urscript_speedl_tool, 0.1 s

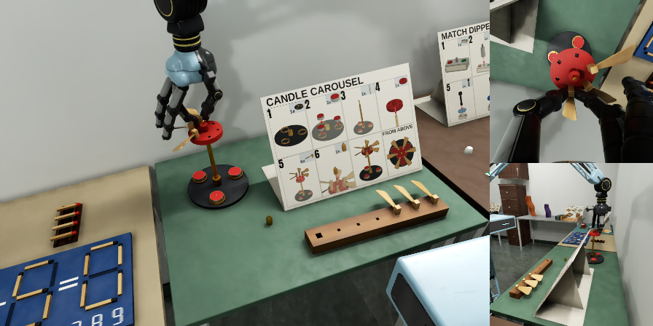R -161 421 707, -6 100 2, -85 -5 -52, 6, tips 0 -17 176, 30 99 175, 0 13 178, -30 94 176. Camera 653, -6 64 76, 100 10 0

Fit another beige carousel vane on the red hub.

speedl(in_tool([0.001, 0.011, 0.001, -0.02, 0.02, -0.34]), a=5)
rq_move(255)
set_thumb([0.000, 0.000, 0.000])
set_index([0.000, 0.000, 0.000])
set_middle([0.000, 0.000, 0.000])
set_ring([0.000, 0.000, 0.000])
